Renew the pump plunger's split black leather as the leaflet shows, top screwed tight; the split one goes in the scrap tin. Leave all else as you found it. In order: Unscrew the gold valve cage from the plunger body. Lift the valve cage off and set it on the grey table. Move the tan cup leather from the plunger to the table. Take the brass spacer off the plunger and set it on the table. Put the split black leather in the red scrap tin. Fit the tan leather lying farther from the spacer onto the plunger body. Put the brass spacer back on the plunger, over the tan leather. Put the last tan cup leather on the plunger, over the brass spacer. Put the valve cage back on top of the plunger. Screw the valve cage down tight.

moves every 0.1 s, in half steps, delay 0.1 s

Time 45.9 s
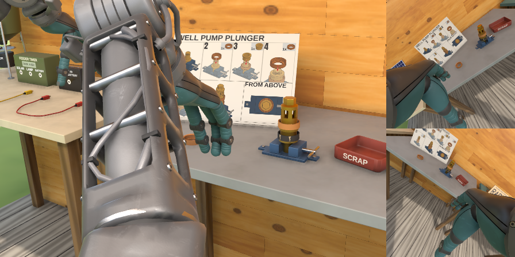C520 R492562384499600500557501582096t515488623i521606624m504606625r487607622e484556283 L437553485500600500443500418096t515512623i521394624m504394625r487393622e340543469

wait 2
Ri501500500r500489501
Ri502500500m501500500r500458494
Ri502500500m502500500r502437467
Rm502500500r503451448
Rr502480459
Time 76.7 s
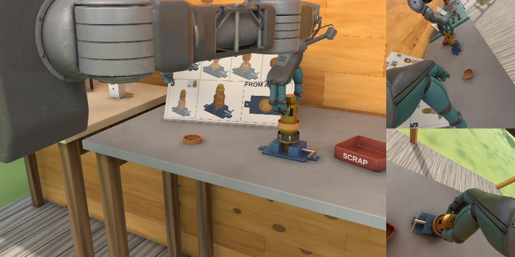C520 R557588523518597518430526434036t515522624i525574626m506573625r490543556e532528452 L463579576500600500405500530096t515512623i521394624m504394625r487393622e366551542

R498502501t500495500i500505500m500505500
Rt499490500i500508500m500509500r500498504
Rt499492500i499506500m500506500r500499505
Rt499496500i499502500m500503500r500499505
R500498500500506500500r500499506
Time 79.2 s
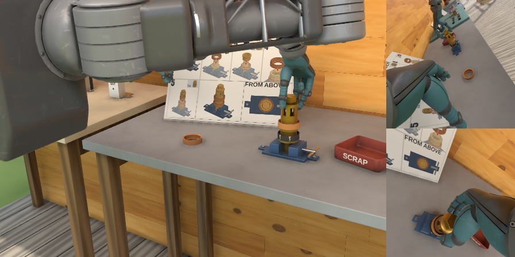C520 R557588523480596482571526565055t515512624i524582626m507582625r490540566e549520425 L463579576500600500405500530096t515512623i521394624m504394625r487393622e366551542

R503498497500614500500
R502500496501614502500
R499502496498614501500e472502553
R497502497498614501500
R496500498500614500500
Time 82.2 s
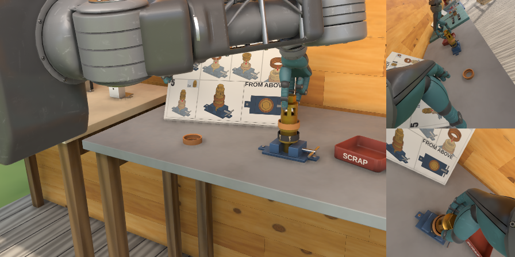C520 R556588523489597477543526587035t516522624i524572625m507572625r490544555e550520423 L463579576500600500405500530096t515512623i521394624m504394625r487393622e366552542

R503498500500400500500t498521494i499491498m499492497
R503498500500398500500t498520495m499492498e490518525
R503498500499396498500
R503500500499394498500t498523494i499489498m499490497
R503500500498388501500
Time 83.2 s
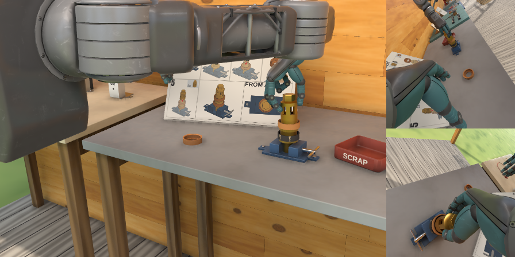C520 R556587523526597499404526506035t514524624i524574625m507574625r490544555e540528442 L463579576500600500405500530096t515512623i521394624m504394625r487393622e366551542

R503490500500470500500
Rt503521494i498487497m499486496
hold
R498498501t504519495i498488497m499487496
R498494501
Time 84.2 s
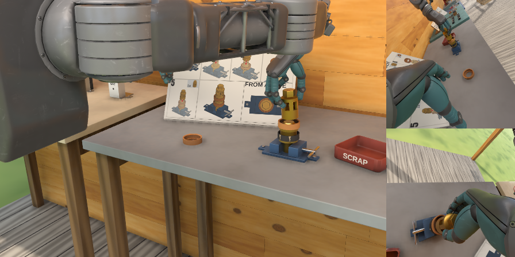C520 R557583522526597505405526485034t514524624i524573625m507572625r490544555e538526445 L463579576500600500405500530096t515512623i521394624m504394625r487393622e366551542

R527502448498586501500e555502405
R530510443500596500500e552502392
R531516441501602502500e543506384
R531524441501606502500e533504388
R531532444501606502500e522502397
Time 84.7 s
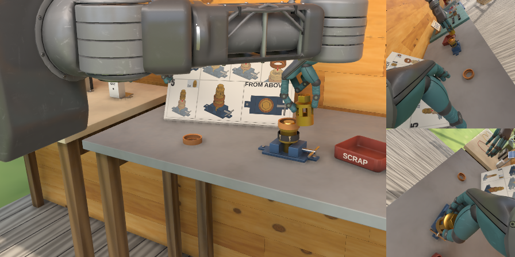C520 R563585509522596485422527556034t514524624i524573625m507572625r490544555e551526420 L463579576501600500405500530096t515512623i521394624m504394625r487393622e366551542

R529538448501606502500e514498409
R526542454501604502500e507496423
R523550462501602502500
R518552472501598502500
R511554482501588502500
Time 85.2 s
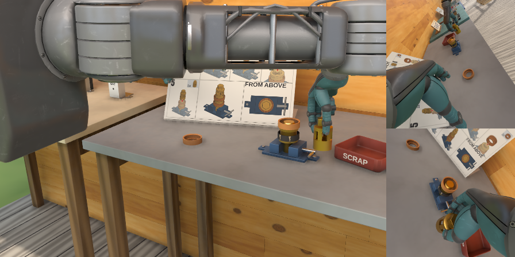C520 R570596495500597474502526597034t514524624i524573625m507572625r490544555e554526397 L463579576500600500405500530096t515512623i521394624m504394625r487393622e366551542

R508546491501568502500t503521494i499487497m499489496
R505538496500538500500
R501528502500512500500t502513497i499492498m499493498
R500518503t500502500i500499500m500499500
R501508502t499498500i500502500m500502500
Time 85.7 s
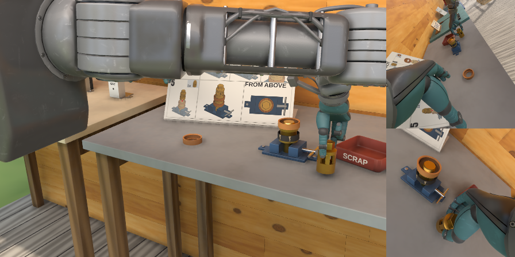C520 R571608492487597477547526584034t515524624i524573625m507572625r490544555e554530395 L463579576500600500405500530096t515512623i521394624m504394625r487393622e366551542

Rt499497500i500504500m500504500
R502500499t500492500i500508500m500508500r500499502
Rt500487500i500509500m500511500r500498506
Rt500489500i500505500m500507500r500497506
Rt500495500r500498506
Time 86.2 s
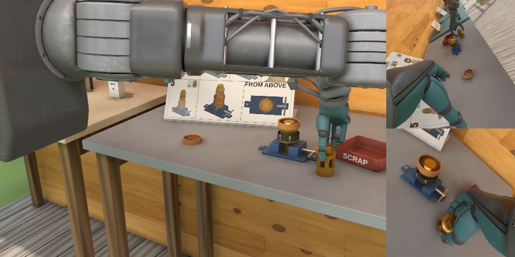C520 R571609492487597478547526584052t515514624i524582625m507581625r490542558e554530396 L463579576500600500405500530096t515512623i521394624m504394625r487393622e366551542

Rr500499505
R500498500
R500490500r500500502
R500480500e502484499
R500468500e502480496
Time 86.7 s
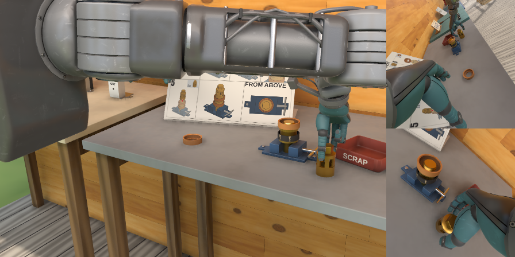C520 R571609492487597477547526584060t515509624i524584625m507584625r490540565e554530396 L463579576500600500405500530096t515512623i521394624m504394625r487393622e366551542

R500454500e501484492
R499442498
R493438514503500497500t500497500i500504500m500504500
R481440540510500494500
R466452568516500491500
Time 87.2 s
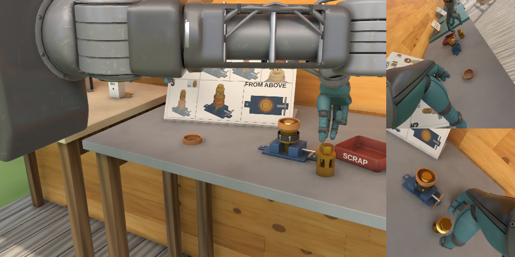C520 R571596493488597478547525585061t515509624i524584625m507585625r490540566e554525394 L463579576500600500405500530096t515512623i521394624m504394625r487393622e366551542

R457472587518500490500
R453490596518500490500e497500561
R455500594518500490500e494502563
R463504579516500491500e493504556
R473508555513500494500e493512538
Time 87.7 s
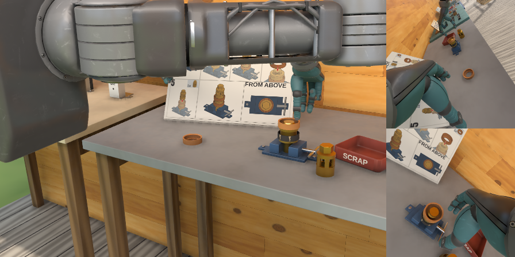C520 R562590513496600492549509587066t514506624i524587625m507588625r490540566e554525407 L463579576500600500405500530096t515512623i521394624m504394625r487393622e366551542

R485506531e495508522
hold
R500502503502500499500
hold
hold
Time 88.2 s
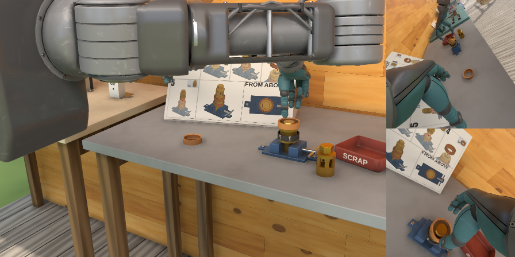C520 R557591524500600500549500587066t514506624i524587625m507588625r490540566e553526412 L463579576500600500405500530096t515512623i521394624m504394625r487393622e366551542

R496514495
R492526491
R495536491
R497534497t501506500i500494500m500494500
R500524500i500490500m500490500
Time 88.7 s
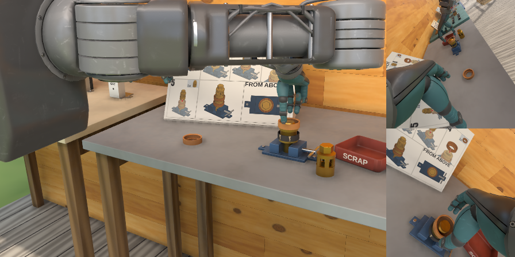C520 R556595523500600500549500587066t514506624i524587625m507588625r490540566e553528412 L463579576500600500405500530096t515512623i521394624m504394625r487393622e366551542

R500514500t500506500i500495500m500495500
Rt500505500i500495500m500495500
Rt500504500i499500500m499500500
Rt500507500i499496500m500496500
Rt501524496i499487498m500488497r500500498
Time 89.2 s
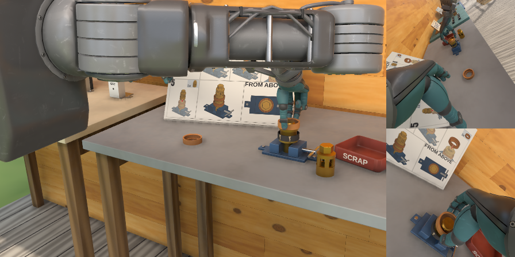C520 R556599523500600500549500587052t515513624i524580626m506580625r490540566e553529412 L463579576500600500405500530096t515512623i521394624m504394625r487393622e366551542

Rt503539489i498479496m500480494r500500497
R500500500t504539488i498479496r500500497
R500494500t503535490m499481495r500500497
R500486500t502529493i498483497m499484496r500500497
R500476500t501522495i498487498m500488497r500500497
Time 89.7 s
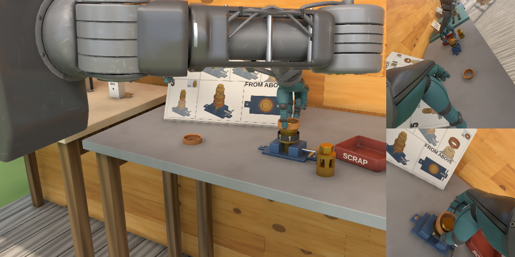C520 R556598523500600500549500587048t515516624i524579625m506579625r490540561e553529412 L463579576500600500405500530096t515512623i521394624m504394625r487393622e366551542

R499470496t501516497i499490499m500491498r500501497
R493472474t501511498i499492499m501493499r500501497
R487486448t501509499i499494499m500495499
R482510423t500507500i499495500m500496500r500501498e508494430
R480536412t500511499i499494499m500495499e504502425
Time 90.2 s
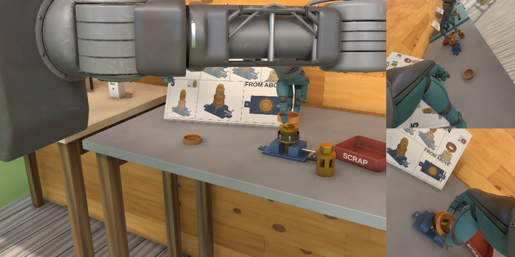C520 R554593515500600501549499587050t515514624i524578625m506578625r490541557e554527406 L463579576500600500405500530096t515512623i521394624m504394625r487393622e366551542

R479558415t501517498i499492499m500493499r500501500e499514432
R481574429t501522497i499489499m500490498e497522447
R487582451t502522496r500501500e496524471
R494580471e497526490
R498562489t501518497i499490499m500491498e498518504
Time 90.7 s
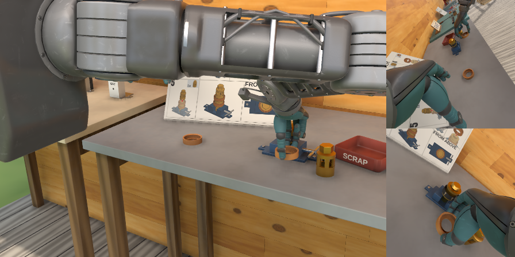C520 R550610497500600500549500587049t515515624i524578626m506578625r490543556e554531390 L463579576500600500405500530096t515512623i521394624m504394625r487393622e366551542

R499540498t501512499i499493499m500494499
R501522502t500504500i500498500m500498500
R502512499t500499500i500501500m500501500
R500504500t500498500i500503500m500503500
Rt500496500i500505500m500505500
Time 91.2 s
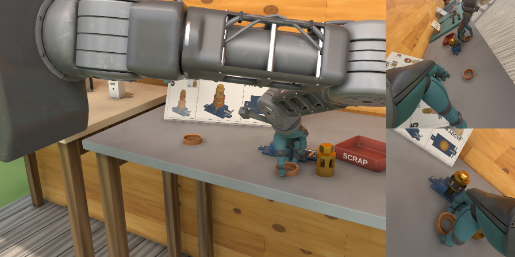C520 R550618496500600500549500587052t515512625i524580626m506579626r490543556e553534391 L463579576500600500405500530096t515512623i521394624m504394625r487393622e366551542

Rt500491500i499510500m500509500r500498504
Rt500494500i499507500m500507500r500499505
Rr500499505
R500498500r500499505
R500494500i500499500r500499504
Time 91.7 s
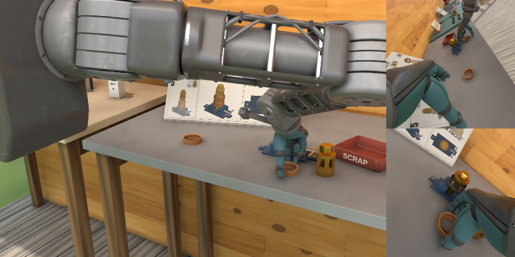C520 R549618496500600500549500587068t515505625i523588626m506588626r490542561e553534391 L463579576500600500405500530096t515512623i521394624m504394625r487393622e366551542

R500486500r500499503
R500476500
R501462502i500502500m500499500r500500501
R504446507t501513500i500495500m500493499r500500499
R504432520t500501500i500502500m500499500r500500501
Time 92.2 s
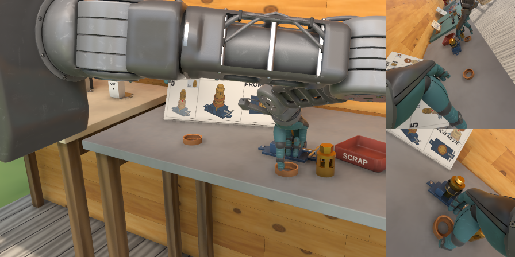C520 R550612496500600500549500587067t515506625i523588626m506588626r490540566e554532390 L463579576500600500405500530096t515512623i521394624m504394625r487393622e366551542

R508418540t501518499i500492500m500491499r500500499
R514416562t500497499i500499499m500501500r500500501e504472544
R519428581e502476567
R522452590e498482581
R519490584t500496500
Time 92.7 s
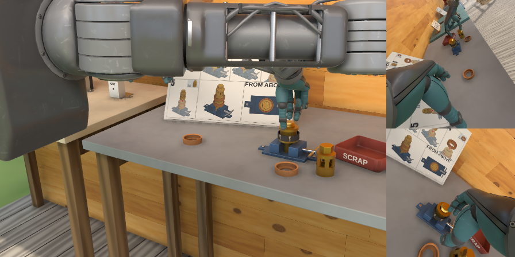C520 R553592511500600500549500587058t515511624i523585625m506584625r490540566e554526398 L463579576500600500405500530096t515512623i521394624m504394625r487393622e366551542

R516520568
R507540536
R503542510
R502538499
R500528497t500509500i500491500m500492500
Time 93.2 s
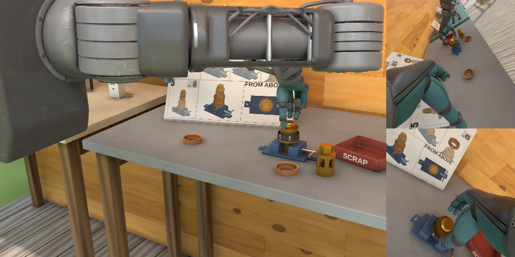C520 R556599523500600500549500587062t515508624i523585625m506585625r490540566e553529412 L463579576500600500405500530096t515512623i521394624m504394625r487393622e366551542

R500518500t500513500i500488500m500488500
R500510500t500503500i500499500m500499500
R500506500t501514498i500494499m500495498r500500498
Rt502529493i499487498m500488496r500500497
Rt504542484i498478495m500479493r500500497
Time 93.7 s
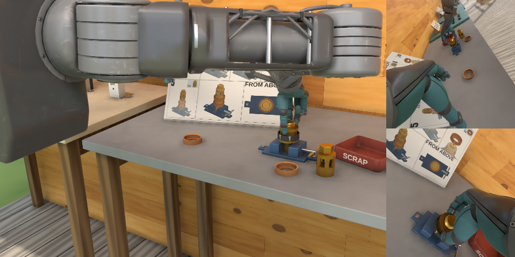C520 R556602523500600500549500587042t515519624i524576625m506577624r490540565e552531413 L463579576500600500405500530096t515512623i521394624m504394625r487393622e366551542

Rt505540485i498479495r500500497
Rt505541483i498477494m500479493r500500497
R498498501t505540485m499479494r500500497
R498492501t504536487i497480496m499482495r500500497
R498482501t504530491i497484497m500485496r500501497
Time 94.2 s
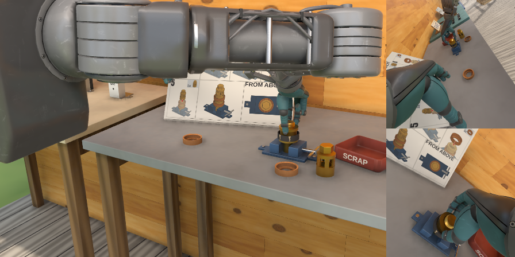C520 R556602523500600500549500587039t514521624i525575625m505575625r490540560e552531413 L463579576500600500405500530096t515512623i521394624m504394625r487393622e366551542

R501470502t503523494i498488498m501489497r500501497
R501456502t503516496i499491498m501492498
R500444500t502512498i499493499m500494499r500501498
R492446497t501510498i499494499m500496499e504472489
R467464481t501514498i499493499m500494499r500502499
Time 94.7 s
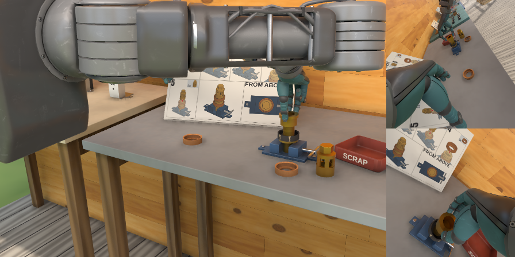C520 R556592523500600500549500587041t516519624i524575625m506575625r490542556e553528411 L463579576500600500405500530096t515512623i521394624m504394625r487393622e366551542

R443488462t501522495i499489498m500491497r500501500
R429518451t502531491i498484497m500486496
R427542452
R434562460i498483497m500486496
R447574466t502528492i498484497
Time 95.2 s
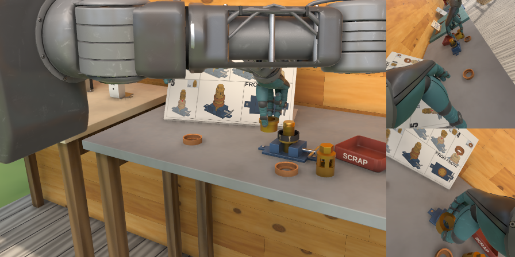C520 R540595512500600501549499587040t515520624i524575625m506575625r490543556e554527405 L463579576500600500405500530096t515512623i521394624m504394625r487393622e366551542

R464578476t502526493i499485497m500488497e497524503
R481572487t502523494i499487497m501489497
R495554497t501520495i499489498m501491498
R499536498t501513498i499493499m500494499
R500520500t500503500i499498500m499498500
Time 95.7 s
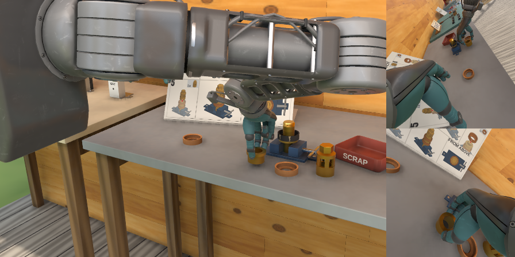C520 R533613508500600500549500587040t515520624i524575625m506575625r490543556e553534405 L463579576500600500405500530096t515512623i521394624m504394625r487393622e366551542

R500510500t500499500i500502500m499501500
Rt500497500i500504500m500503500
Rt500493500i500507500m500507500r500500501
R500502500t500488500i500509500m501511500r500498505
Rt500492500i500506500m501507500r500499505
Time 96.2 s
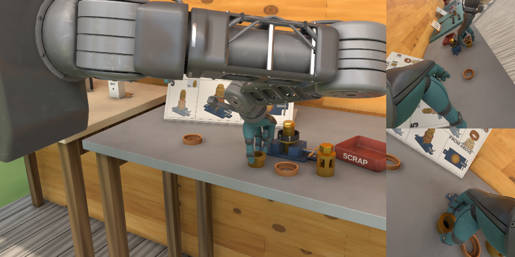C520 R533615508500600500549500587052t515513625i524581626m505581626r490543557e553535405 L463579576500600500405500530096t515512623i521394624m504394625r487393622e366551542

Rt500497500r500499505
R500498500r500499505
R500494500r500499504
R500486500r500499503
R500474500
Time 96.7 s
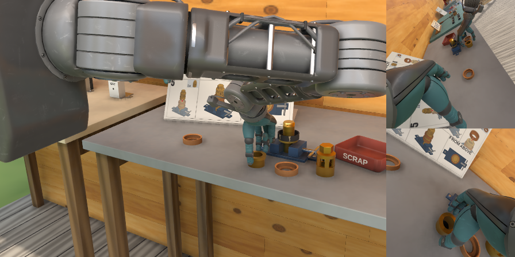C520 R533614508500600500549500587063t515508625i524585626m506586626r490541564e553535405 L463579576500600500405500530096t515512623i521394624m504394625r487393622e366551542

R503462500t500498500i499502500m500502500
R508448503
R519434513i500502500
R538426526e502466506
R557426538e502462514
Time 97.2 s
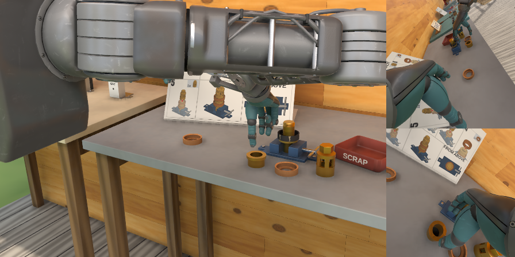C520 R535603509500600500549500587066t515506625i523587626m506587625r490540566e554531403 L463579576500600500405500530096t515512623i521394624m504394625r487393622e366551542

R573440548
R577466550
R569500546
R551528535
R526546518
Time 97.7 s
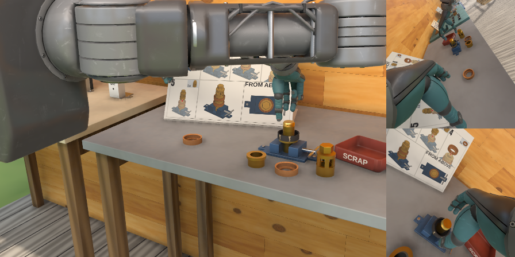C520 R554592522500600500549500587066t515506625i524588626m506588625r490540566e553526410 L463579576500600500405500530096t515512623i521394624m504394625r487393622e366551542

R508552503
R499548498
R499540498e498508507
R500530500e498506507
R500522500t500508500i500492500m500490500
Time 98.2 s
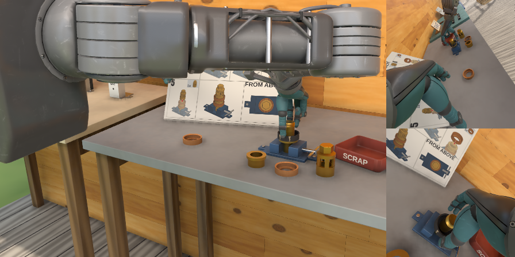C520 R556604523500600500549500587066t515506625i524588626m506588625r490540566e552531413 L463579576500600500405500530096t515512623i521394624m504394625r487393622e366551542

R500514500t500507500i500497500m500496500
R500508500t500501500
Rt500503500i500495500m500496500
Ri500496500
Ri500495500
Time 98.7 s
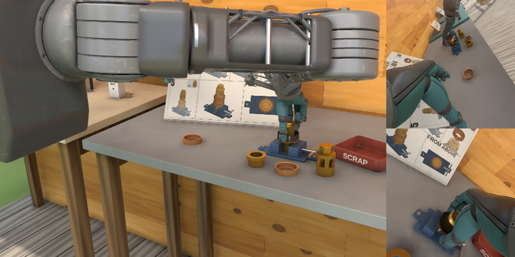C520 R556607523500600500549500587053t515512625i524581626m506580626r490540566e552532414 L463579576500600500405500530096t515512623i521394624m504394625r487393622e366551542

Rt500504499m500497499
Rt501522496i499489498m500489497r500500498
R500498500t503538489i498481496m499481494r500500497
R500492500t504539488i498480496m499480494r500500497
R500480500t503535490r500500497
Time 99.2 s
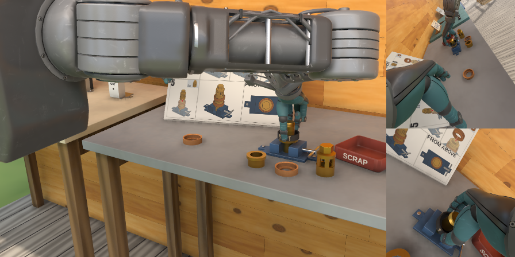C520 R556607523500600500549500587047t515516624i524579625m506578625r490540563e552532414 L463579576500600500405500530096t515512623i521394624m504394625r487393622e366551542

R500468500t502529493i498484497m500484496r500500497
R500456500t501522496i499488498m501488497r500500497
R500444500t501516497i499491499m501491498r500500497
R512444495500498500500t500511499i499494500m501493499r500501497
R541462486500490500500t500509499i499495499m500495499
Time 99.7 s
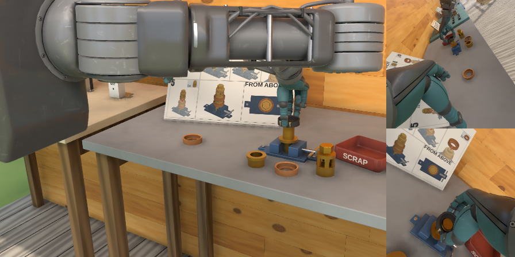C520 R556595523500600500549500587049t515514624i524578625m506578625r490540559e553529412 L463579576500600500405500530096t515512623i521394624m504394625r487393622e366551542

R570486477498484501500t500507499i499496499m500496499r500501499e505488472
R588502474500482500500t501509499r500502499e503494473
R593514473500480500500t501514499i499494500m500493499e501506480
R594524472500480500500t501521497i499490499m500490498e501514492
R594528472499480498500t502525495i499488498m500488497
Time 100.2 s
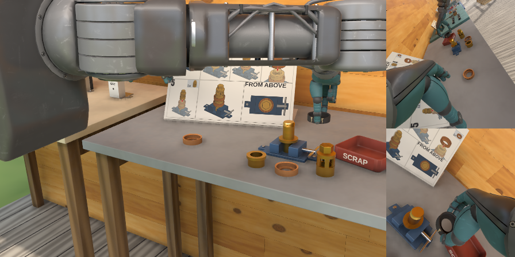C520 R576594517499600500535500594049t515514624i524579625m506578625r490543556e554527406 L463579576500600500405500530096t515512623i521394624m504394625r487393622e366551542

R593530470500480497500t501523495i499488498
R587532473502480499500t501521497i499490499m500490498
R580534473500482500500t501518497i499491499m500491498
R565530481499484498500t501516498i499492499m500492498
R545522488500490497500t501514498i499493499m500493498
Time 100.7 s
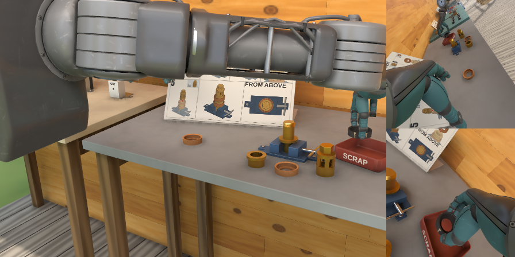C520 R599602510499600500518500598049t515514624i524578625m506578625r490543556e552534409 L463579576500600500405500530096t515512623i521394624m504394625r487393622e366551542

R526514493500494497500t501512499m500493499r499500499
Ri499494500m500494499
R502502499
Rt501516498i499493499m500493498
hold
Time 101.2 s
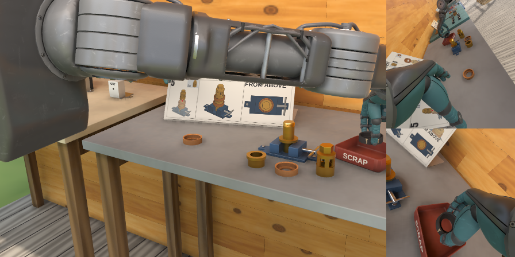C520 R604605508500600500514500599049t515514625i524578626m506578625r489543555e551537414 L463579576500600500405500530096t515512623i521394624m504394625r487393622e366551542

R499506498t500514498
R495520497t500515498
R490536495t501517497
R493546495t501518497i499492499m500492498
R497544500
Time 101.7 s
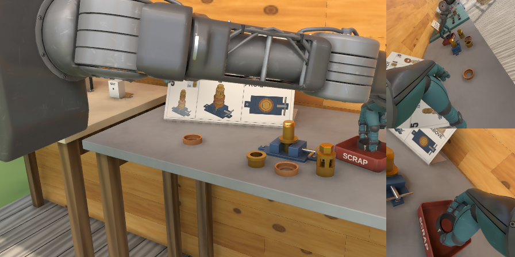C520 R603610508500600500514500599049t515514624i524578625m506578625r489543555e551539413 L463579576500600500405500530096t515512623i521394624m504394625r487393622e366551542

R501534502t501517498
R501520502t501510499i499495500m500495499
R500512500t500502500i500499500m500499500
Rt500498500i500502500m500502500
Rt500497500i500504500m500504500
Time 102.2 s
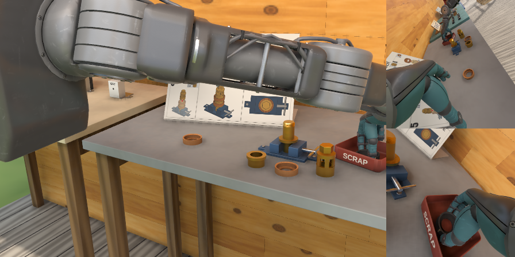C520 R603617508500600500514500599051t515513624i524579626m506579625r489543555e549543415 L463579576500600500405500530096t515512623i521394624m504394625r487393622e366551542

R500500500t500494500i500507500m500507500r500499502
Rt500495500r500499505
R500498500t500497500i500503500r501497506
R500494500r501498506
R500488500r500499505e505488496
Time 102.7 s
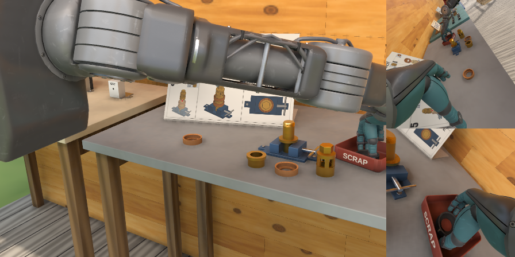C520 R603617508500600500514500599064t515507624i524586626m506586625r490540561e549543415 L463579576500600500405500530096t515512623i521394624m504394625r487393622e366551542

R500478500t500501500r500500504e507482496
R503468500
R500462500
R493456504t500498500i500502500m500502500
R475448511500502503500
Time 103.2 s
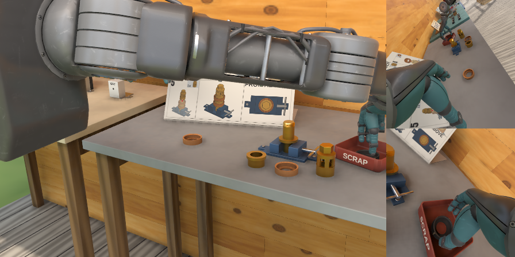C520 R602610508501600500514500599063t515508624i524586626m506586625r490540566e551539413 L463579576500600500405500530096t515512623i521394624m504394625r487393622e366551542

R456444519501506502500
R430450529500508500500
R412460536500508500500e508462485
R403472541500508500500
R402480542501510502500
